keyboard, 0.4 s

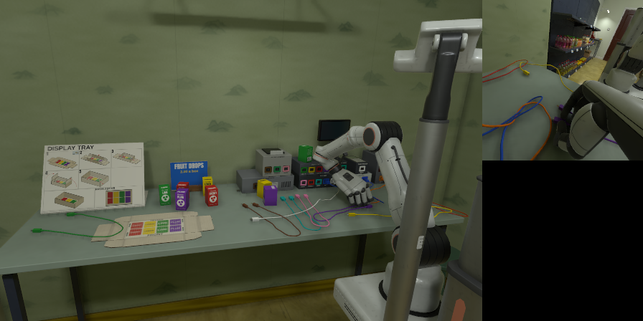R 573 568 1269, 39 91 15, 46 -5 -88, 0, tips 25 51 154, 26 79 156, 9 62 99, -14 57 89, -30 56 80. Base. Camera 1391, 0 27 96, 100 -1 0

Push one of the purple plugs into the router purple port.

> a3 w3 thumb -1 2 -1 index 1 -3 -1 middle 0 0 -5 ring 0 1 -5 little -1 2 -4
